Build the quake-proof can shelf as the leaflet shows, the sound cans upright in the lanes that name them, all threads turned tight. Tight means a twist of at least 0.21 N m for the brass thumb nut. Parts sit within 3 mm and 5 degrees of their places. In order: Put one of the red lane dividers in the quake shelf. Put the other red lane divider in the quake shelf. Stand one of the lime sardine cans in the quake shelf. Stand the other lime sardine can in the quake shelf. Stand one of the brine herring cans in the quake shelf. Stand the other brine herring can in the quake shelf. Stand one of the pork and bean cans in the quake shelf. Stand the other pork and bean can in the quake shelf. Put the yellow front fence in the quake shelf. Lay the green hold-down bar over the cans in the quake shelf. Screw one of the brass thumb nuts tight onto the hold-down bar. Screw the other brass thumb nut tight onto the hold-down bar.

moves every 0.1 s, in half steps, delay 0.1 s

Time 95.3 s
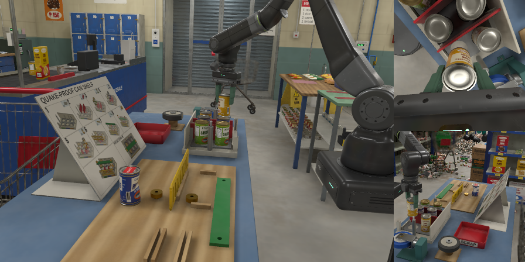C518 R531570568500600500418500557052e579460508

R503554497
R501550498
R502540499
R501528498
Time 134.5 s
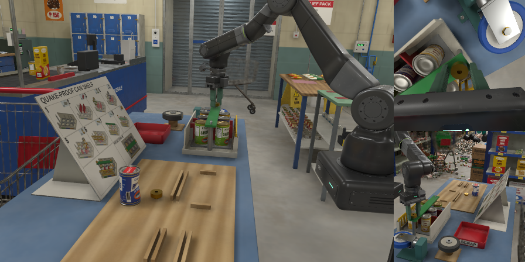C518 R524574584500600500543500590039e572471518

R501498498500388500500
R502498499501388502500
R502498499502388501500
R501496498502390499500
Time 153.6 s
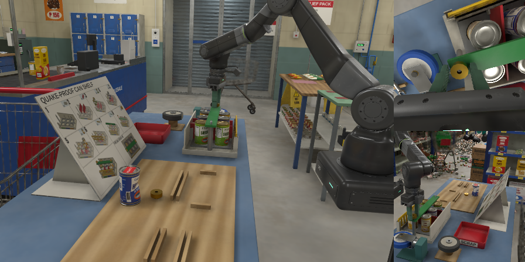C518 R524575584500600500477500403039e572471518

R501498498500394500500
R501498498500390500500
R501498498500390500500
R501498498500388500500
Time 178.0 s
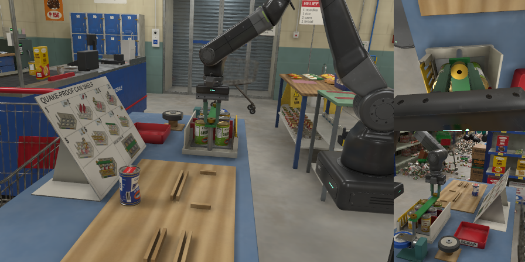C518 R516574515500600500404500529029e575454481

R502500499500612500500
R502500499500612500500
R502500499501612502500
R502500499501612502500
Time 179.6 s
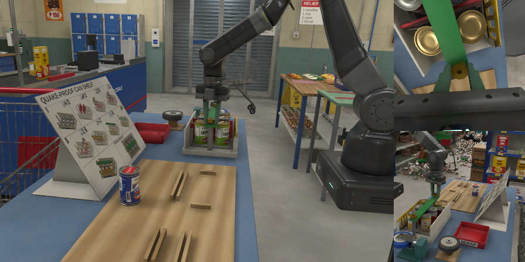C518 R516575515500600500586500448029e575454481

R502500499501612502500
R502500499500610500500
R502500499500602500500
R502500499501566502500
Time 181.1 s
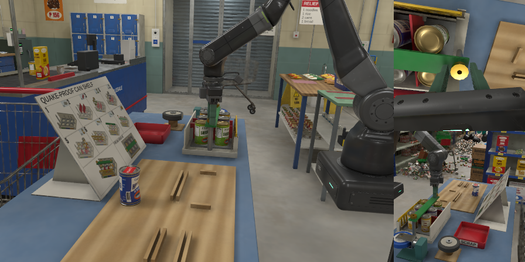C518 R516575515500600500513500401039e575454481

R501498498501410502500
R502498499501392502500
R502498499500390500500
R502498499500390500500
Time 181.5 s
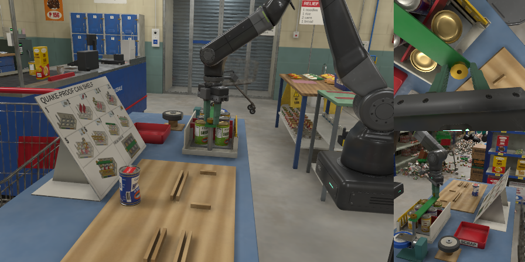C518 R516575515500600500577500436039e575454481

R502500499500388500500
R504500499502388499500
R502498499502388499500
R501498498500390500500
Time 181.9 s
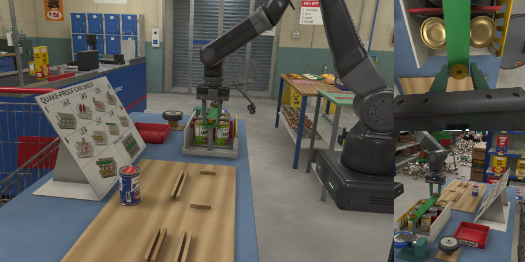C518 R516575515500600500599500515039e575454481

R502498499500390500500
R502498499500388500500
R502498499500388500500
R502500499500388500500
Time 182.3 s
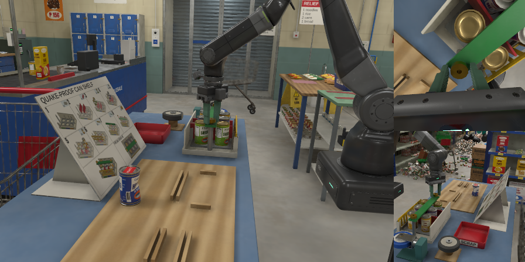C518 R516575515500600500554500584039e575454481

R502500499500388500500
R502498499500390500500
R502498499500390500500
R502498499502388499500
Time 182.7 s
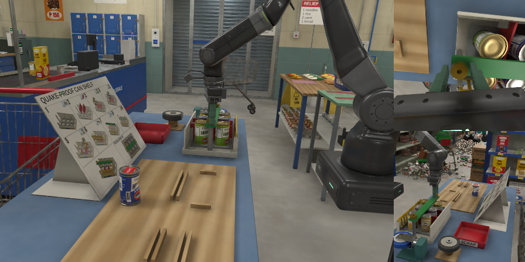C518 R516575515500600500473500596039e575454481

R501500498502388501500
R501500498500388500500
R502498499500388500500
R502498499500390500500
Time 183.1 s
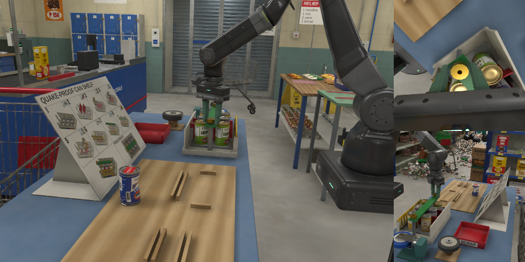C518 R515575515500600500410500543039e575454481

R504498499500390500500
R502498499500388500500
R502498499501388502500
R502500499501390502500
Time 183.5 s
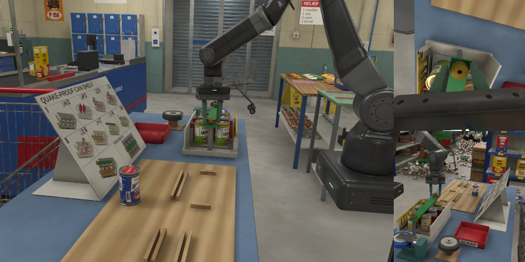C518 R516575515500600500408500462039e575454481

R502500499500396500461
R502498499500436500500
R502498499500478500500
hold
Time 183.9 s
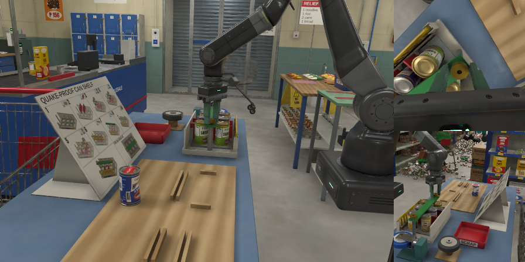C518 R516575515500600500437500422039e575454481

hold
hold
R502498499500508500500
R502498499500546500500
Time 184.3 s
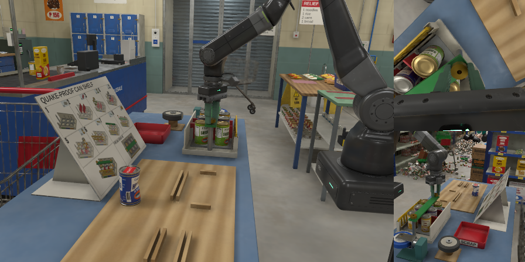C518 R516575515500600500435500424029e575454481

R502498499500588500500
R502498499500608500500
R502498499500612500500
R502498499500612500500
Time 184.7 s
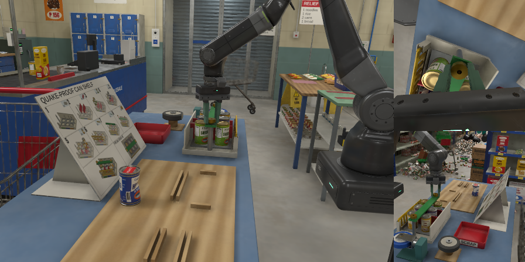C518 R516575515500600500401500488029e575454481

R502498499500612500500
R502498499500612500500
R502498499500610500500
R502498499500610500500
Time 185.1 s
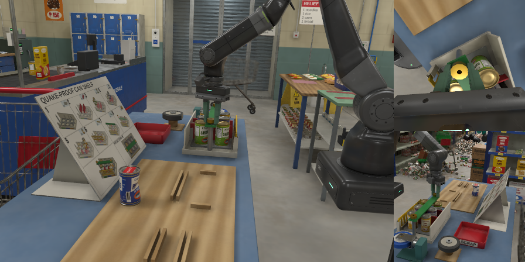C518 R515575515500600500425500566029e575454481

R504498499500612500500
R504498499500612500500
R504498499498612501500
R504498499498612501500
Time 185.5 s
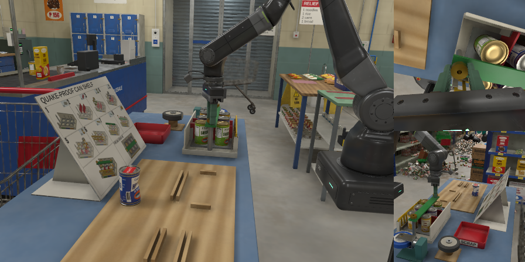C518 R515575515500600500500500600029e575454481

R504498499500612500500
R504498499500612500500
R504498499498612501500
R504498499498612501500
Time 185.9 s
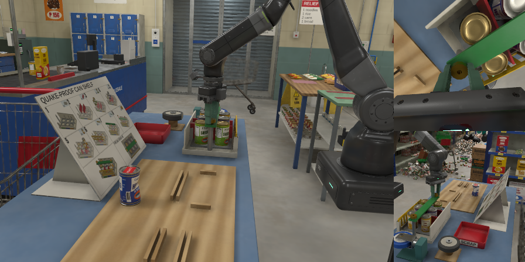C518 R515575515500600500575500566029e575454481

R504498499500610500500
R503498497500610500500
R501498498498612501500
R501498498499612502500
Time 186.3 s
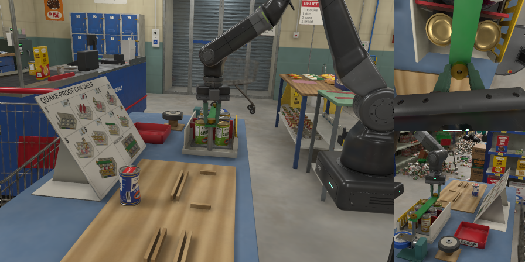C518 R516575515500600500599500488029e575454481

R502498499501612502500
R502498499500612500500
R501498498500612500500
R501498498500612500500
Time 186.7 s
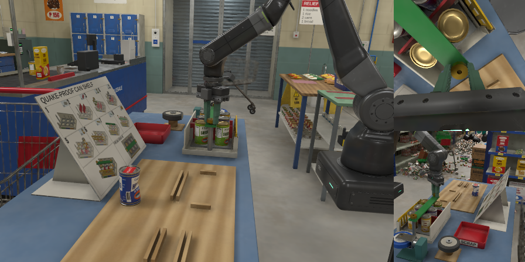C518 R516575515500600500548500412029e575454481

R501498498500604500500
R502498499500564500500
R502498499500522500500
hold
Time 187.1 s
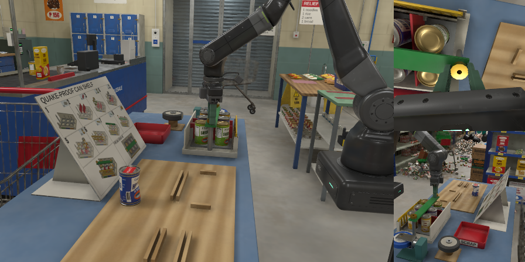C518 R516575515500600500511500401029e575454481

hold
R502498499500500500510
hold
hold
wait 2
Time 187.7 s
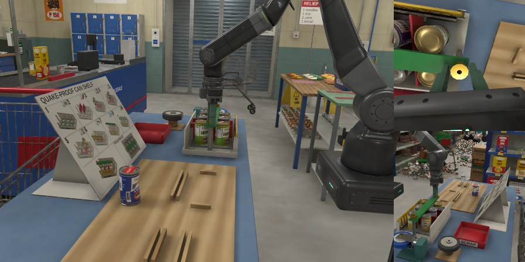C518 R516575515500600500511500401039e575454481

hold
R501500498500492500500
R501500498501454502500
R502498499501412502500
R504498499500392500500
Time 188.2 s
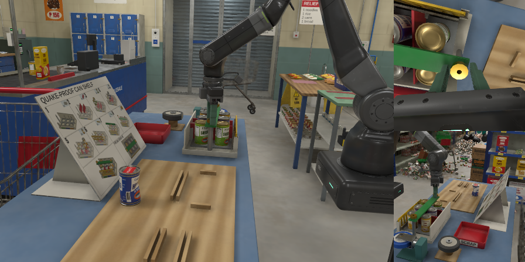C518 R515575515499600500534500406039e575454481

R502498499500388500500
R502500499500388500500
R502500499502388499500
R502498499502390499500
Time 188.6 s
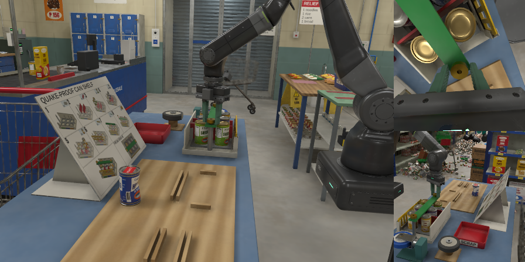C518 R516575515500600500593500463039e575454481

R501498498500390500500
R502498499500388500500
R502498499500388500500
R502498499500388500500
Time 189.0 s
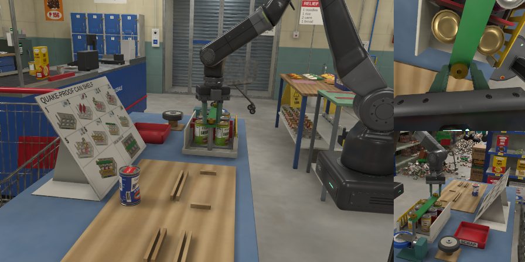C518 R516575515500600500584500554039e575454481

R502498499500388500500
R502500499500390500500
R502500499500390500500
R502498499502388499500
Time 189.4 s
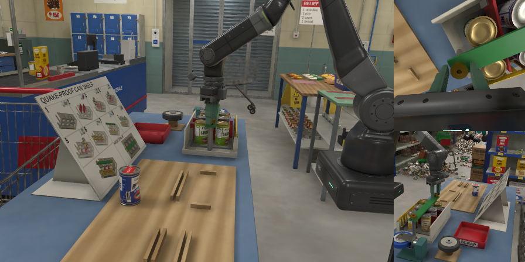C518 R516575515500600500526500597039e575454481

R501498498502388499500
R501498498500388500500
R502498499500388500500
R502498499500390500500
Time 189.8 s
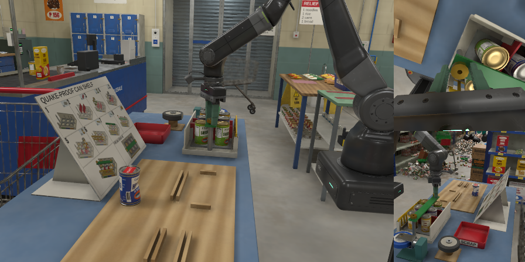C518 R516575515500600500444500583039e575454481

R502500499500390500500
R502500499501388502500
R502498499501388502500
R502498499500388500500
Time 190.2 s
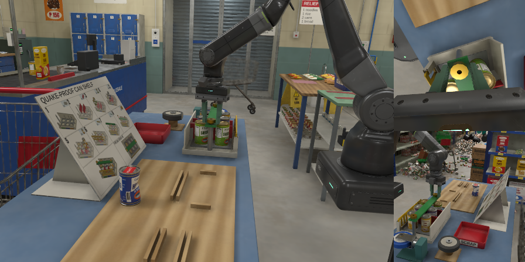C518 R516575515499600500401499513039e575454481

R502498499500388500500
R502498499500390500500
R504498499500398500461
R501500498500436500500
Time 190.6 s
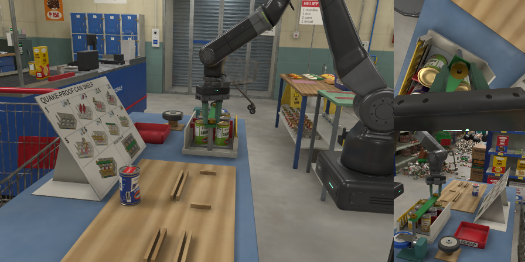C518 R516575515500600500423500436039e575454481

R501500498501476502500
R502498499
hold
hold
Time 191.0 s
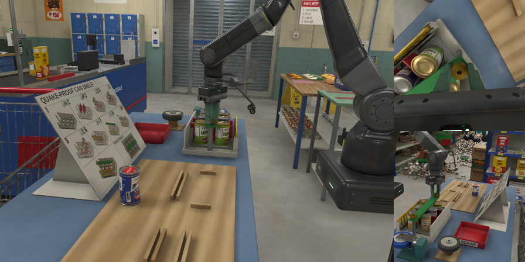C518 R516575515499600500438500422029e575454481

R502498499500508500500
R502498499500548500500
R502498499500590500500
R502498499500608500500
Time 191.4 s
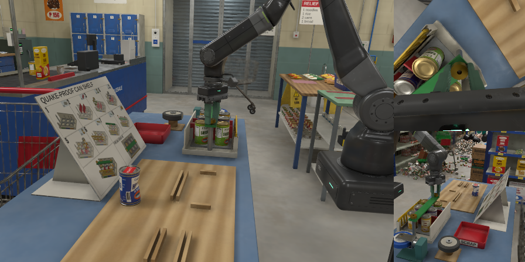C518 R516575515499600500420500440029e575454481

R502498499500610500500
R502498499500612500500
R502498499500612500500
R502498499498612501500
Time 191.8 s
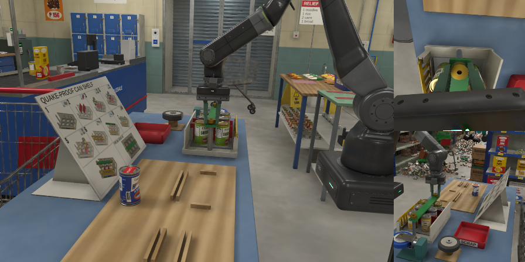C518 R515575515500600500402500519029e575454481

R502498499498612501500
R504498499500612500500
R504498499500610500500
R504498499498610501500
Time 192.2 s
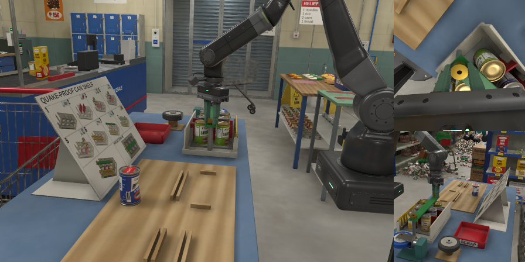C518 R515575515500600500449500586029e575454481

R504498499498612501500
R504498499500612500500
R504498499500612500500
R504498499498612501500
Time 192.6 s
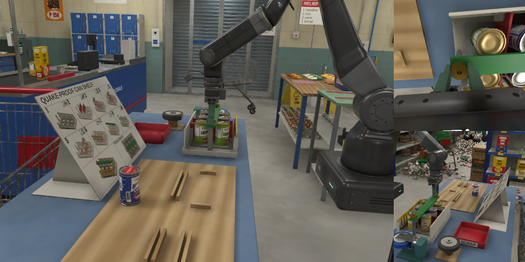C518 R515575515500600500531500595029e575454481

R504498499498612501500
R504498499498612501500
R503498497498612501500
R503498497498612501500
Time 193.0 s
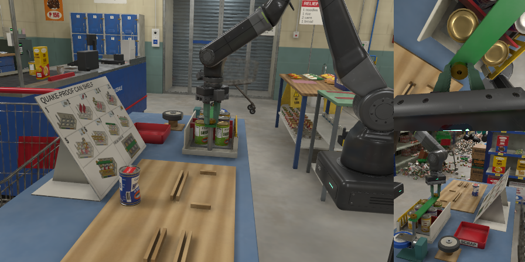C518 R515575515500600500592500540029e575454481

R503498497498612501500
R503498497501610502500
R501498498501610502500
R501498498499612502500
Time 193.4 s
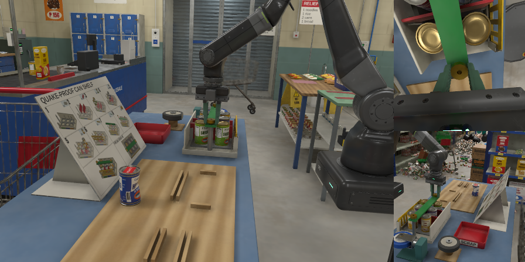C518 R516575515500600500591500458029e575454481

R501498498499612502500
R501498498500612500500
R501498498500604500500
R501498498500564500500
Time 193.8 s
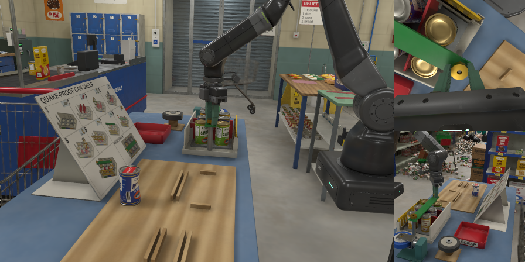C518 R516575515500600500529500404029e575454481

R502498499500522500500
hold
hold
R501498498500500500510
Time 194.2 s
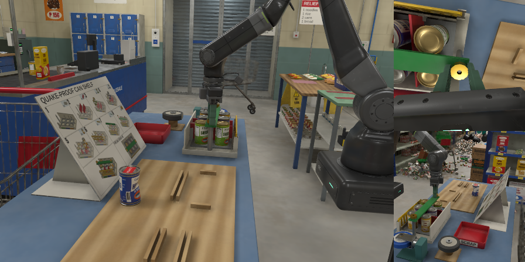C518 R516575515500600500511500401029e575454481

hold
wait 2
R502498499
hold
R502498499500476500500
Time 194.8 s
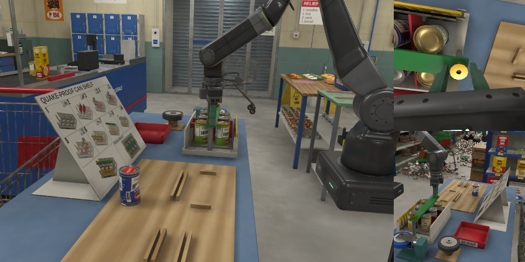C518 R516575515500600500511500401039e575454481

R502498499500430500500
R502498499501398502500
R502498499501390502500
R502500499500390500500
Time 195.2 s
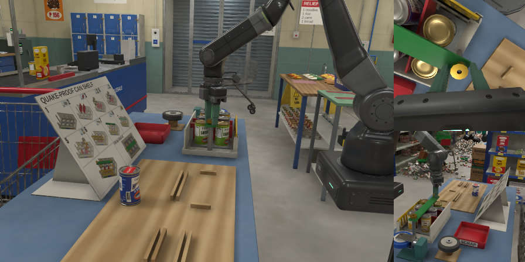C518 R516575515499600500562501421039e575454481

R502500499500388500500
R502498499500388500500
R504498499502390499500
R502498499502390499500
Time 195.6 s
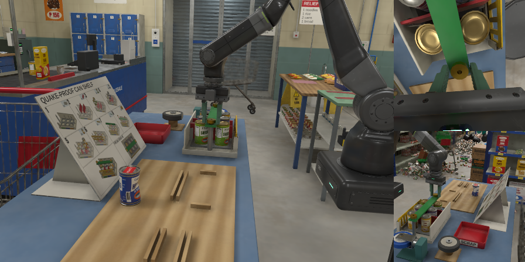C518 R516575515499600500600501494039e575454481

R501498498500388500500
R501500498500388500500
R502500499500388500500
R502498499500388500500
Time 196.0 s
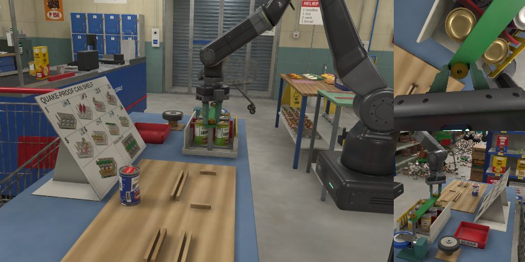C518 R516575515499600500571500571039e575454481

R502498499500390500500
R502498499502390499500
R502498499502388499500
R502498499500388500500
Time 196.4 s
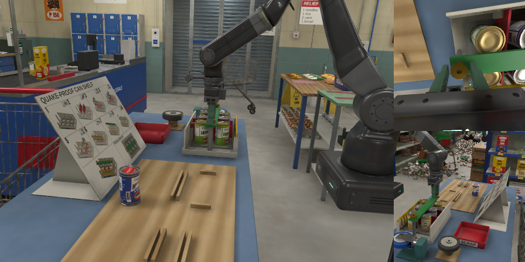C518 R516575515500600500494500600039e575454481

R502498499500388500500
R502500499500388500500
R501500498500390500500
R501498498500390500500
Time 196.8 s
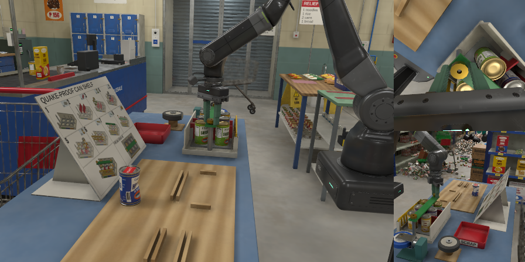C518 R516575515500600500421500562039e575454481

R502498499501388502500
R502498499501388502500
R502498499500388500500
R502498499502388499500
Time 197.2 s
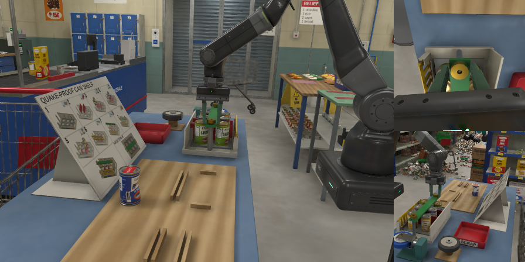C518 R516575515500600500402500482039e575454481

R502500499500390500500
R504498499500414500461
R502498499500458500500
hold
